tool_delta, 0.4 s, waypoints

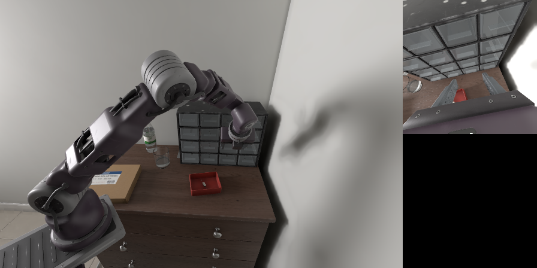R 128 393 569, 4 79 62, 100 0 -7, 70. Camera 1411, 0 51 86, 100 0 0

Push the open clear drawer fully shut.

done
